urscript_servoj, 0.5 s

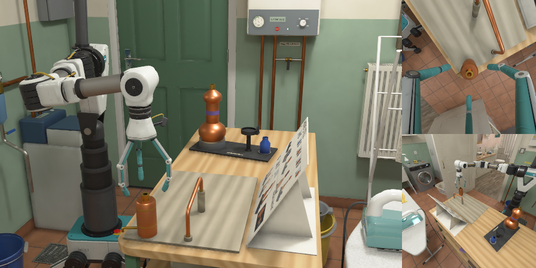R joints 98 93 -85 86 88 -100 63, 383 -740 983, 0 0 -100, 34 -94 0, 104, tips 0 -58 199, 50 29 199, -51 30 200. Torso joints 325. Base. Camera 624 -1845 1522, -7 94 -33, 100 7 -1
servoj([1.7149, 1.6281, -1.4791, 1.5005, 1.5438, -1.7455, 1.0949])
rq_move(103)
set_thumb([0.000, -0.058, 0.199])
set_index([0.050, 0.029, 0.199])
set_middle([-0.051, 0.030, 0.200])
set_torso([0.325])
set_base([0.000, 0.000, 0.0000])

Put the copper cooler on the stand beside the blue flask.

servoj([1.6368, 1.6373, -1.5375, 1.5091, 1.5583, -1.6097, 1.0973])
rq_move(138)
set_thumb([0.000, -0.046, 0.199])
set_index([0.041, 0.024, 0.199])
set_middle([-0.042, 0.024, 0.200])
set_base([0.000, 0.000, 0.0001])
